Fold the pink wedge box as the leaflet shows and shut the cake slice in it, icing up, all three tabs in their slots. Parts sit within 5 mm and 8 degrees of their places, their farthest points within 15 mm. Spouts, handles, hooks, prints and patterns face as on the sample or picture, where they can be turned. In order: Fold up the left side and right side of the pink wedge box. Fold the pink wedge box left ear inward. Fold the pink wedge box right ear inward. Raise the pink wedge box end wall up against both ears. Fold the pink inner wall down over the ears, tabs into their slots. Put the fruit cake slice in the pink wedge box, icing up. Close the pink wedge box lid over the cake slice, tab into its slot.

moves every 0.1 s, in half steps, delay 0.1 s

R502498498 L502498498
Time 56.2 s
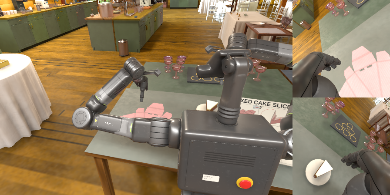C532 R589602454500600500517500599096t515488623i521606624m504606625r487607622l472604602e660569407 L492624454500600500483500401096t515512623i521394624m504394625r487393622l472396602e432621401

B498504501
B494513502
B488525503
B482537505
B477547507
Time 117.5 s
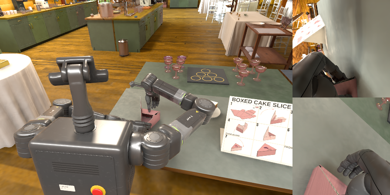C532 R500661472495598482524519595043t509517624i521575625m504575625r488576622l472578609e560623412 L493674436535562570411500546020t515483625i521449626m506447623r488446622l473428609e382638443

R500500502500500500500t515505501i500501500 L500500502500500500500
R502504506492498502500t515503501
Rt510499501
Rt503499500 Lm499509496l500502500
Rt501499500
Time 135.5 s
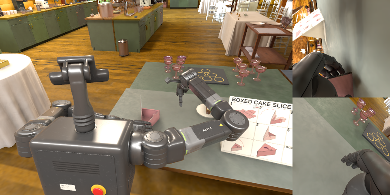C532 R551647476498600499508501600096t515488623i521606624m504606625r487607622l472603603e580618382 L491675439532563571409500540046t515484624i521423625m504422625r487422622l472420609e381639443

R598490535500524500500
R596490535500524500500
R598492533502526500500e493490518
R599500529502526500500
R599506523500526500500
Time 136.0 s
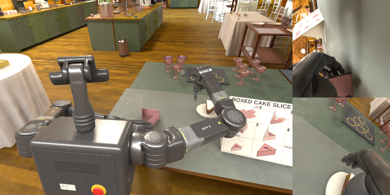C532 R577646485497600499530502596096t515488623i521606624m504606625r487607622l472604602e578617386 L491675439532563571409500540047t515484625i521423625m504422625r487422621l472420609e381639443

R591516515500522500500
R582520508502520498500
R562518503502516498500
R546512500500512498500
R522504499500506500500
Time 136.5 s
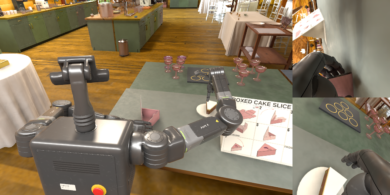C532 R596651487496600500545502589096t515488623i521606624m504606625r487607622l472604602e577618389 L491675439532563571409500540047t515484625i521423625m504422625r487422621l472420609e381639443

R506500498
hold
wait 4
R496494500
hold
hold
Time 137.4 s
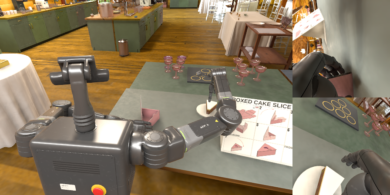C532 R597651487496600500545502589096t515488623i521606624m504606625r487607622l472604602e576618389 L491675439532563571409500540047t515484625i521423625m504422625r487422621l472420609e381639443

hold
hold
Re498510504
Re494524508
Re491532512
Re489532513
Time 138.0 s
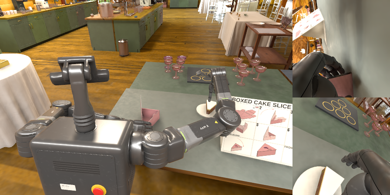C532 R597651488496600500545502589096t515488623i521606624m504606625r487607622l472604602e576622391 L491675439532563571409500540047t515484625i521423625m504422625r487422621l472420609e381639443

Re487534515
Re485534517
Re483534517
Re481534521
R498496498e479534521
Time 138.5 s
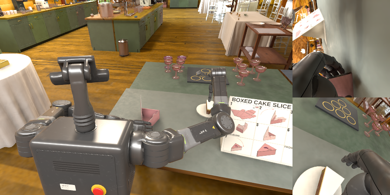C532 R597651488496600500545502589096t515488623i521606624m504606625r487607622l472604602e572631394 L491675439532563571409500540047t515484625i521423625m504422625r487422621l472420609e381639443

Re477532523
Re473530525
Re471528527
Re469528528
Re466526530
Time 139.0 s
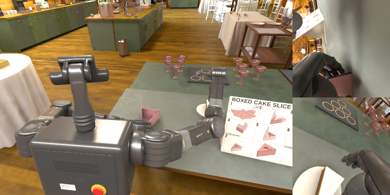C532 R597651487496600500545502589096t515488623i521606624m504606625r487607622l472604602e566639401 L491676439532563571409500540047t515484625i521423625m504422625r487422621l472420609e381639443

Re464522530
Re473514525
hold
hold
hold
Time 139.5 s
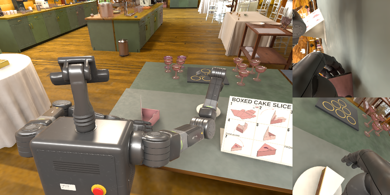C532 R597651487496600500545502589096t515488623i521606624m504606625r487607622l472604602e560642405 L491675439532563571409500540047t515484625i521423625m504422625r487422621l472420609e381639443

hold
Ri500501500
Rt500496498i500506497m500503498r500501499
Rt498488494i500513493m500510494r500506497l500503498
Rt500481488i500520487m500516489r501511494l499509494
Rt502482487i500520486m500516489r501519487l498516486
Rt503488490m500511492r501514489l498516485
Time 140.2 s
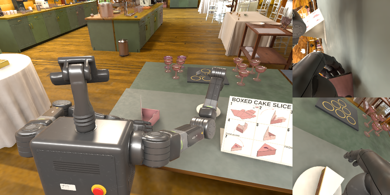C532 R597651488496600500545502589096t515469612i521624614m504622615r488619615l471614595e561642405 L491675439532563571409500540047t515484625i521423625m504422625r487422621l472420609e381639443

Rt501494494i500506493m500509493
Rt497498498r500506495l499505494
Rt499499499
R500510496t500503503i500495504m500495504r499496504l501496504
R504550494500502500500t501509507i500489509m500488509r500488509l502492509
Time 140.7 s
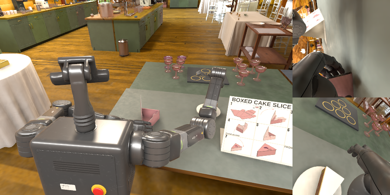C532 R597651487496600500545502589096t515464607i521628608m504629609r488629607l470622587e561642405 L491675439532563571409500540047t515484625i521423625m504422625r487422621l472420609e381639443

R506576492t500512509i500489509m500488510r500487510l502488511
R504556494500502500500t500510507i500489508m500488508r500489508l501495505
R500516498t500507504i500496503m500495503r500495503l500495504
Rt500505503i500496503m500495503r500497502
R496498498t500504503i500497503
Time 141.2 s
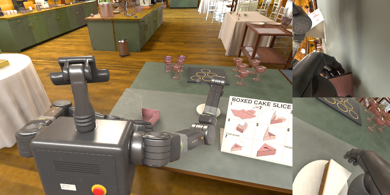C532 R599662487496600500546502589096t515479618i521615619m504614620r488614618l472611598e560648402 L491675439532563571409500540047t515484625i521423625m504422625r487422621l472420609e381639443

R498510498t500499501i500498501m500499501
R498522498t500494496i500498501m500499500
R498526498t500501500i500499500
R498524498
R498516500t502504502
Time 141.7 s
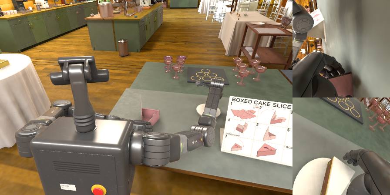C532 R599668487496600500546502589096t515480619i521612621m504612622r488613618l472610598e560651400 L491675439532563571409500540047t515484625i521423625m504422625r487422621l472420609e381639443

R498512500t501502501
R498510498t499501500
R496508498
hold
hold
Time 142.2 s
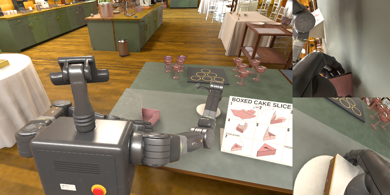C532 R598671487496600500546502589096t515482619i521612621m504612622r488613618l472610598e559652400 L491675439532563571409500540047t515484625i521423625m504422625r487422621l472420609e381639443

R498496498i500499501r500498501l500499501
Rt500504503i500495503m500496503r500494503l500496503
Ri500494503r500494503l500495503
Rt500506503i500493503m500496503r500494502l500493504
Rt500507502i500499500m500495501r500495501
Rt500502501m500494501r500495500l500499501
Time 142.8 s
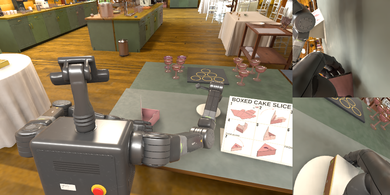C532 R598671487496600500546502589096t515485622i521607624m504608625r488606622l472603603e559652400 L491675439532563571409500540047t515484625i521423625m504422625r487422621l472420609e381639443

Rr500495500
Rm500495500r500496500
Ri500501500m500495500r500501500l500498501
Rt500503501m500501500r499500500l500497502
R498496498t500508502i500498500m500501500r500499500
Rt500511503i500495501m500499500
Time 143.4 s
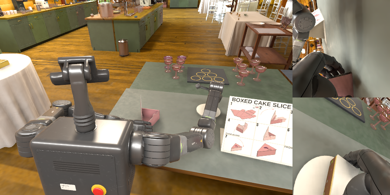C532 R598671487496600500546502589096t515486622i521609623m504602625r487602622l472601604e559652400 L491675439532563571409500540047t515484625i521423625m504422625r487422621l472420609e381639443

Rm500497500r500498500
Rt499509502i500495502m500493500r500497501l500498501
Rr500496501
Ri500496502
Rt499507502r500498500
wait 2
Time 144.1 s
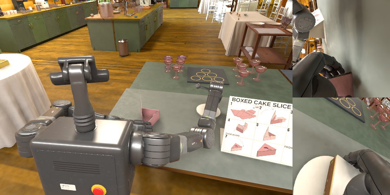C532 R598671487496600500546502589096t515491624i521605624m504600625r487599622l472598606e559652400 L491675439532563571409500540047t515484625i521423625m504422625r487422621l472420609e381639443

hold
hold
Rr500498500
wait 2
R498494498t500508502i500495502m500495501l500499501
R498488498
R498478498
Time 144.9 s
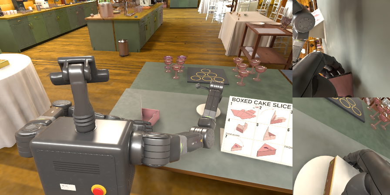C532 R598670487496600500546502589093t515493625i521604625m504597626r487598622l472596606e560652400 L491675439532563571409500540047t515484625i521423625m504422625r487422621l472420609e381639443

R496466498
R486448497
R472430497500498498500
R458424494500496498500
R448432491500494500500
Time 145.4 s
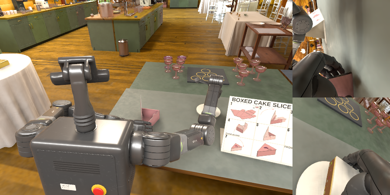C532 R594657486497600500545502589091t515494625i521603625m504597626r487597622l472596606e560648402 L491675439532563571409500540047t515484625i521423625m504422625r487422621l472420609e381639443

R440440489500492500500
R438446489500492500500
R448458489500494500500
R464472492
R482484495500498502500
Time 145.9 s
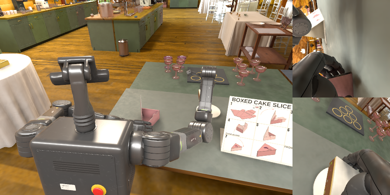C532 R581646484497600500541501591090t515494625i521603625m504596626r487597622l472596606e558647405 L491675439532563571409500540047t515484625i521423625m504422625r487422621l472420609e381639443

hold
R498496498
hold
hold
Re508494492
Re525484479
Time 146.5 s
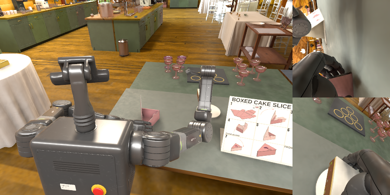C532 R580646484496600500540502592090t515495625i521602625m504596626r487597622l472596606e559647404 L491675439532563571409500540047t515484625i521423625m504422625r487422621l472420609e381639443

Re540474470
R498494498e542470468
Re540466470
Re536464470
R498496498e531462472
